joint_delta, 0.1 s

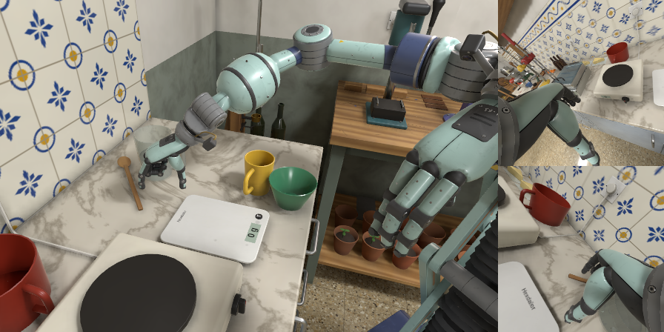R joints 87 70 -105 82 57 -40 52, 616 -542 65, 7 -5 -100, 94 -34 8, 55, tips 16 -2 125, 16 94 126, 6 43 75, -10 41 66. L joints 110 16 -84 115 75 -98 97, 453 -34 320, 0 0 -100, -100 0 0, 96, tips 15 12 123, 21 -106 124, 4 -106 125, -13 -107 122. Torso joints 462. Camera 768 108 567, -43 -70 -56, -87 49 5

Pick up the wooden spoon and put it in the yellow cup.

R500482496468521508450486t500510493i500489490m500500500r500500500
